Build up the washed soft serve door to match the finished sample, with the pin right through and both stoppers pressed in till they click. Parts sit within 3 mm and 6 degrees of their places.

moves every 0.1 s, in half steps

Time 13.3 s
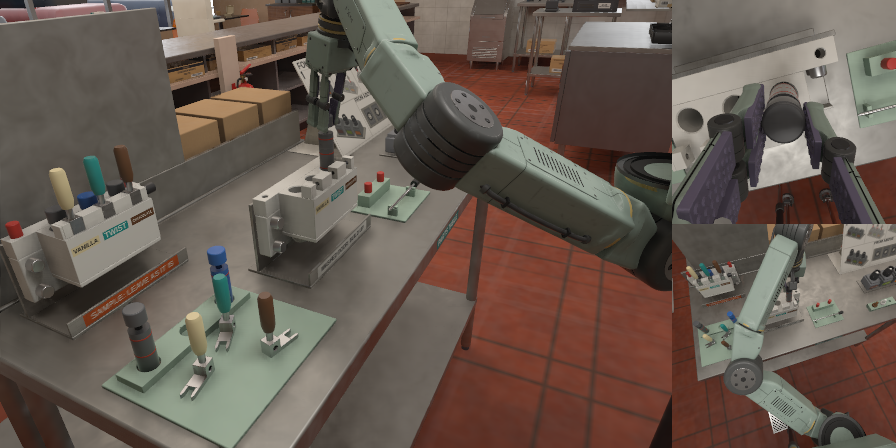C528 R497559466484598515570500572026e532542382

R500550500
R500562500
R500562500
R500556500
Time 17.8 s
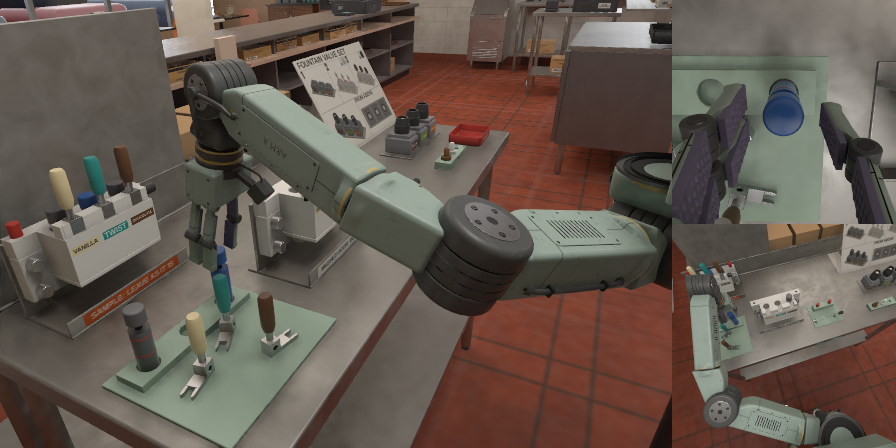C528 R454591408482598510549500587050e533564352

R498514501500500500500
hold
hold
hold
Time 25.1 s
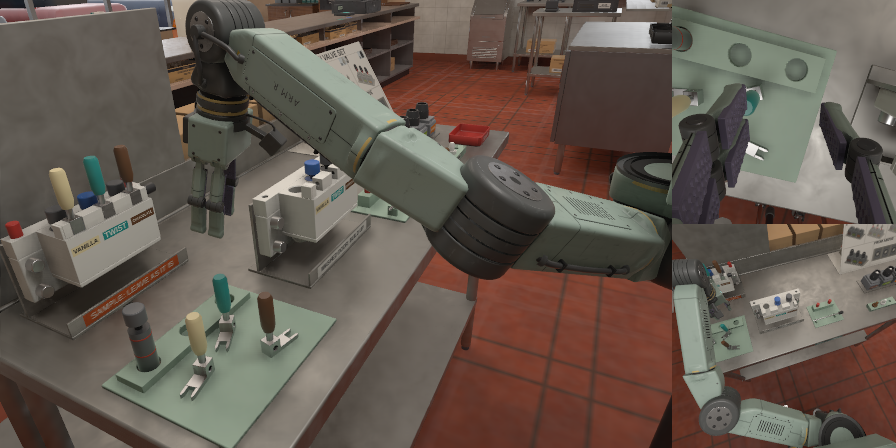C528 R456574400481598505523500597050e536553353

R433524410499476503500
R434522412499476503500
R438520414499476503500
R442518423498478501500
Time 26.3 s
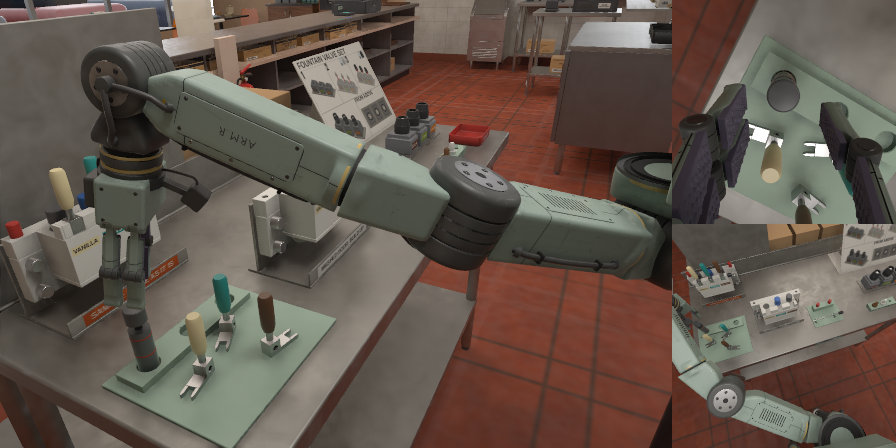C528 R436582374479598500499500600050e532556361

R494534501
R491544500500498500500
R491544500
R493536499500500500463
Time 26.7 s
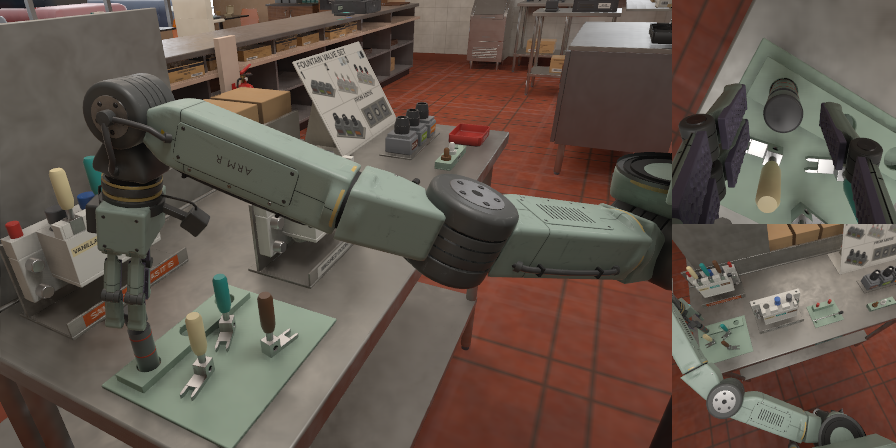C528 R435590374479598499498500600050e531560358

R496524500
R497512499
hold
hold
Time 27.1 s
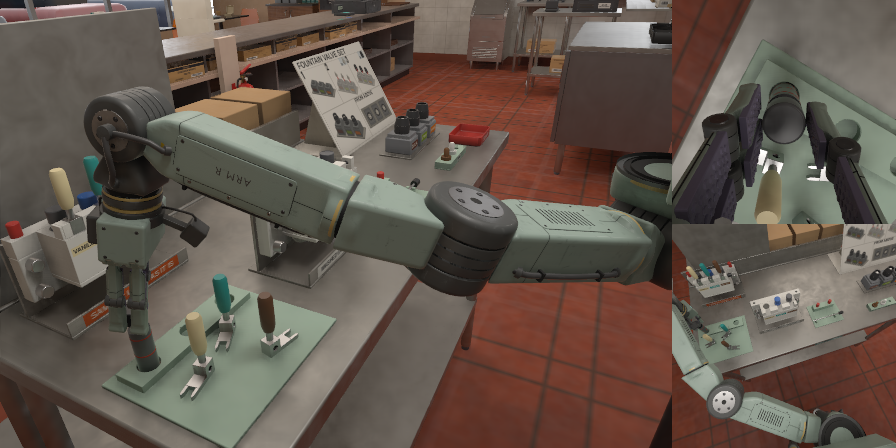C528 R434593374479598499498500600027e531562358

hold
hold
hold
hold
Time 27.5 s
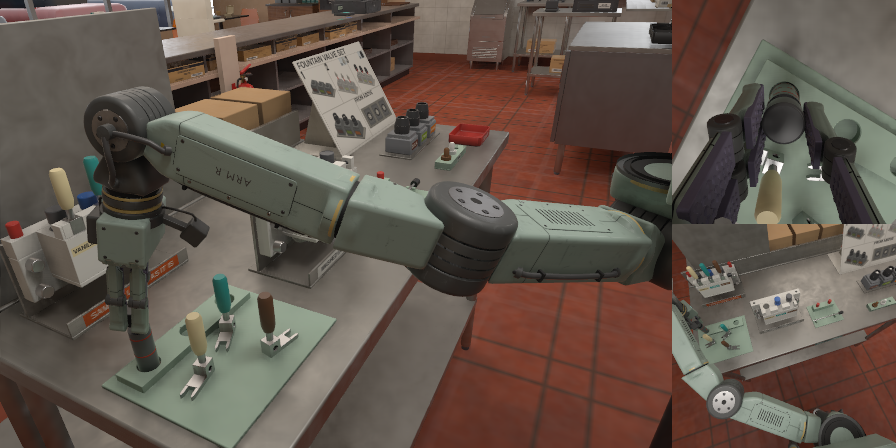C528 R434593374479598499499500600027e531562358

R500494500
R500484500
R501472502
R500464500
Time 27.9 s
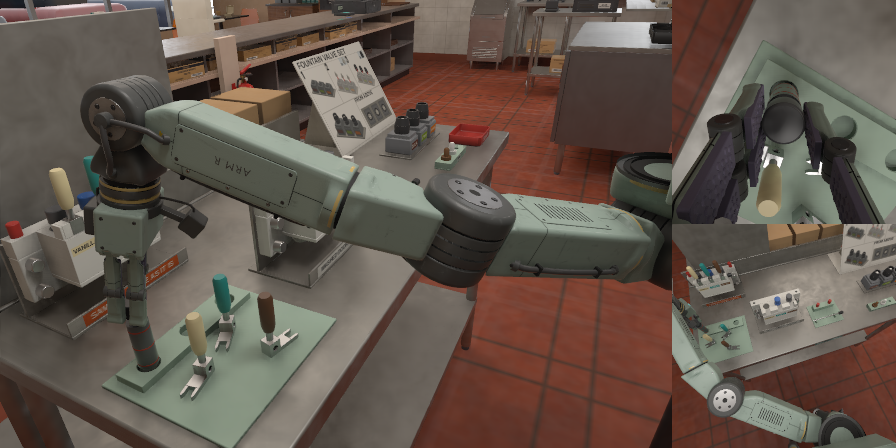C528 R434589374479598499499500600026e531560359

R500468500
R500478500
R500488500
hold
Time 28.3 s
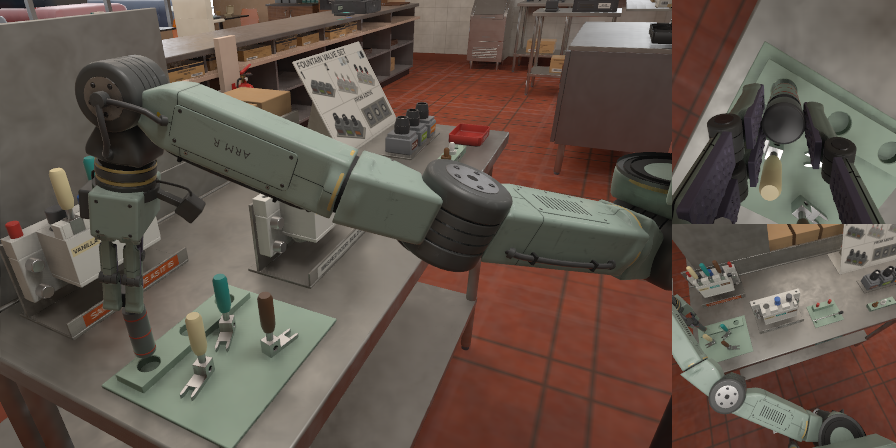C528 R434585374479598499499500600026e530557362

hold
R505492511
R513482523500502500500
R522468543500506500500
R532458558500508500500
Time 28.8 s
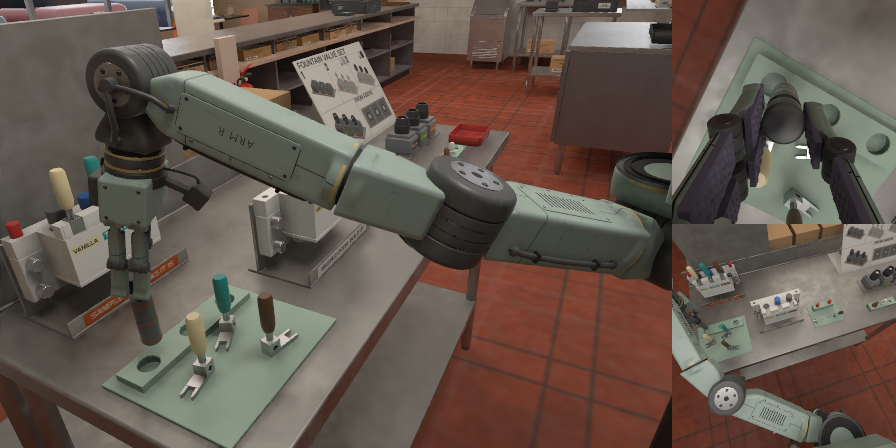C528 R437581378479598500500500600026e531556362

R540448572500510500500
R545442581500514500500
R546442584499516498500
R549442585501516497500
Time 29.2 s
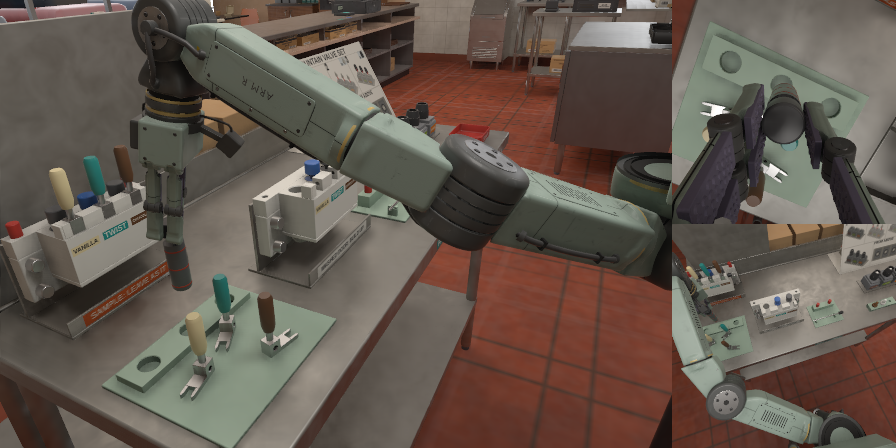C528 R446570395479598501510501600026e533550363

R551444584502518499500
R552446582502522499500
R554448583500524500500
R557452584499528498500
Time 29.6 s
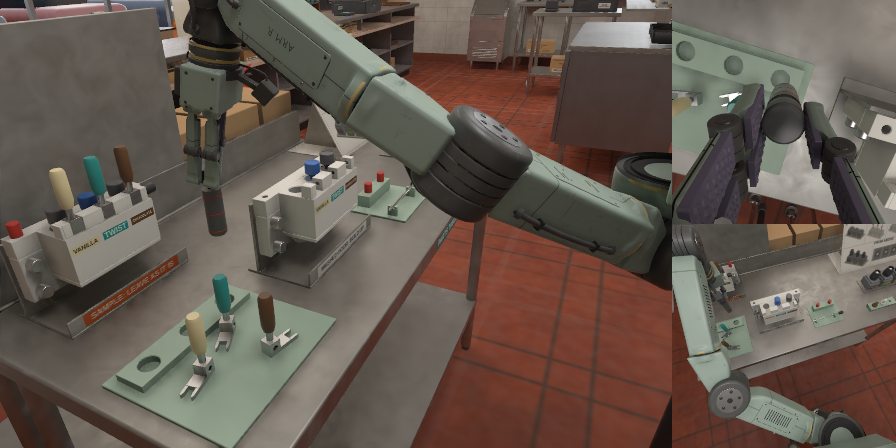C528 R457558412479598504524501597026e535544367

R562458584499532498500
R565466582500536500500
R566478575502538499500
R564492570501538497500
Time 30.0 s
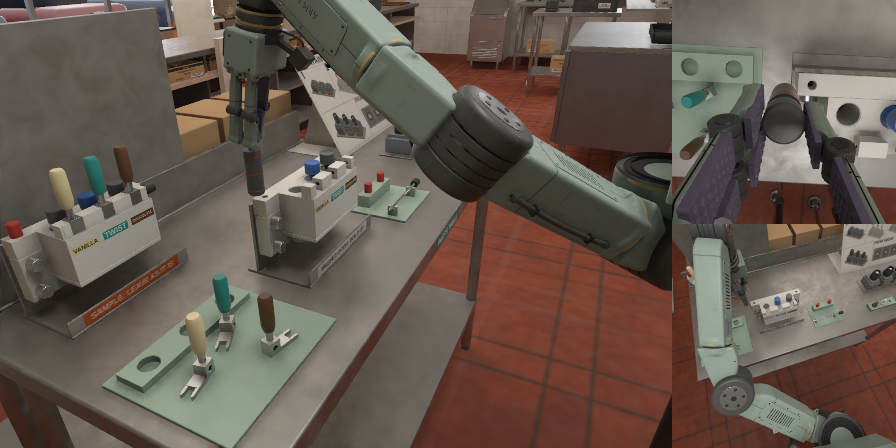C528 R470551429481598509548501588026e536541370

R561508564501538497500
R556516558499534498500
R540516539500524500500
R525514521502516499500
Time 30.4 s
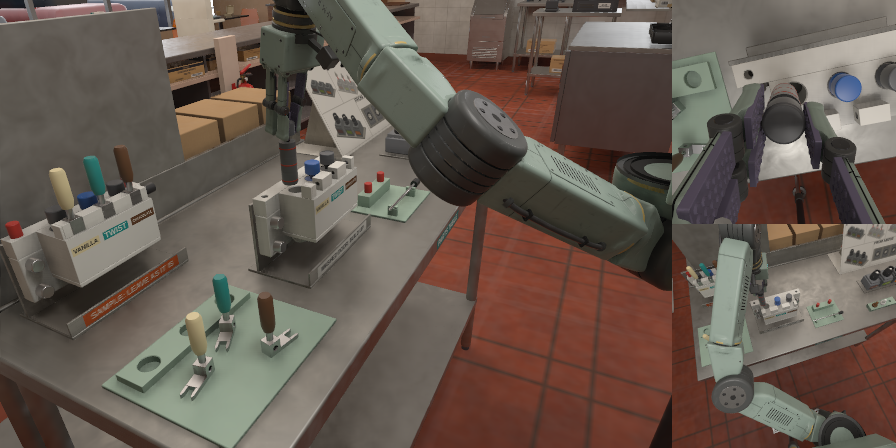C528 R482553441484598512567502574026e535542370

R511508508
hold
hold
hold
